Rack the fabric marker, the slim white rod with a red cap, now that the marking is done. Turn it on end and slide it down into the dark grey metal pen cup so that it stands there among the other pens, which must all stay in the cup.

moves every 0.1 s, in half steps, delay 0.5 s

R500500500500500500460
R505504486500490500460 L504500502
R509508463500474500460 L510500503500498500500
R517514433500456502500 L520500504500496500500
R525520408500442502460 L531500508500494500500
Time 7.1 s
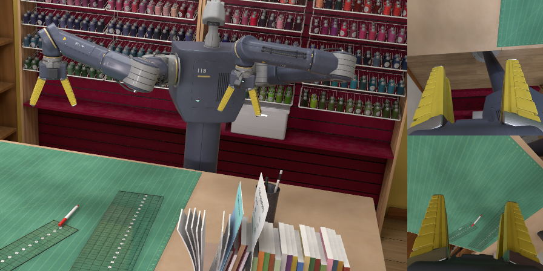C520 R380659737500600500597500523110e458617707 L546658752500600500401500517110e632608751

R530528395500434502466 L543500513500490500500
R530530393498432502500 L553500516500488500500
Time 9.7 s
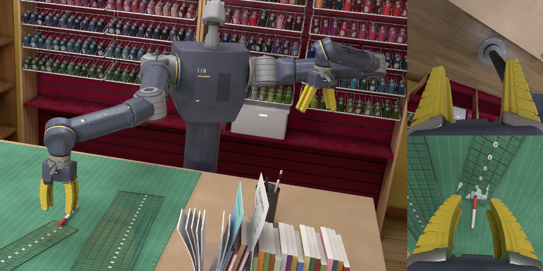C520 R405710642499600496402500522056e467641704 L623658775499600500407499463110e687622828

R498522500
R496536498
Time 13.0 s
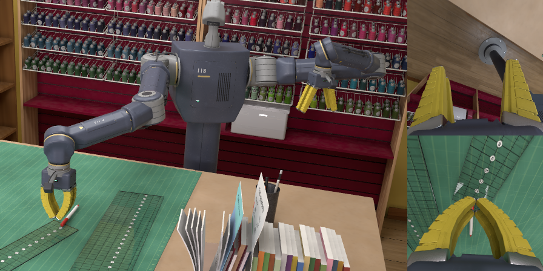C520 R405716641499600495402500520001e466645704 L623658775500600500407500463110e687622829

hold
R506522500502496500466
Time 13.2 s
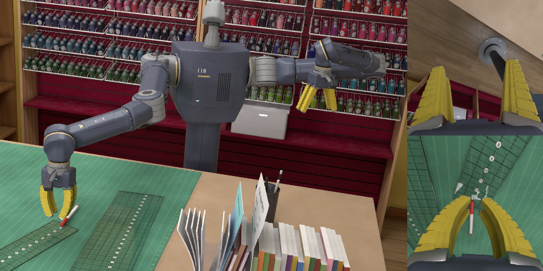C520 R405714641499600495402500520026e466643704 L623658775500600500407500463110e687622829

R510542501500492500500
R508554501500492500500
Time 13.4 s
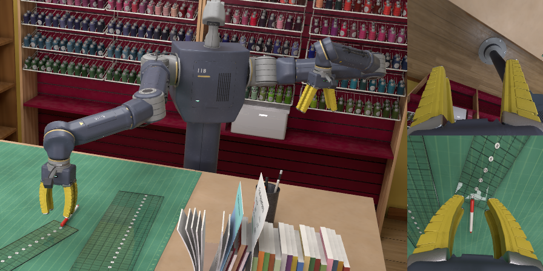C520 R405712641499600495402500521053e466642704 L623658775500600500407500463110e687622829

R506550502
R502540500
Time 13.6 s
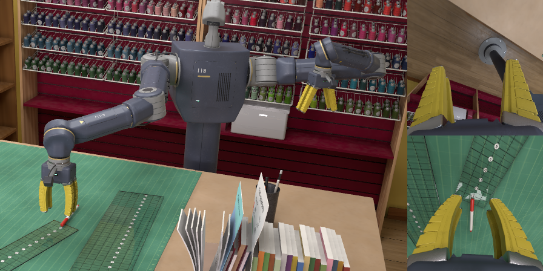C520 R405711641499600495402500520056e466642704 L623658775500600500407500463110e687622829

R502528498
R500516500
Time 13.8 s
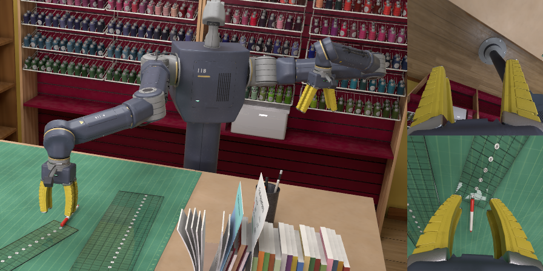C520 R405713641499600495402500520056e466642704 L623658775500600500407500463110e687622829

R500510500
hold
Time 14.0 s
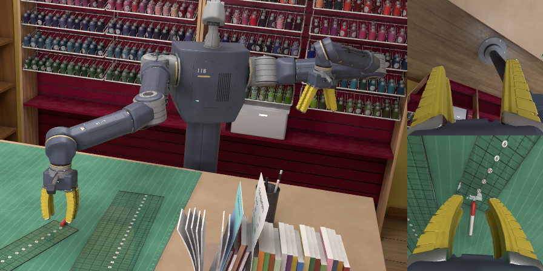C520 R406718641499600495401500516045e467646705 L623658775500600500407500463110e687622829

R500502500
hold
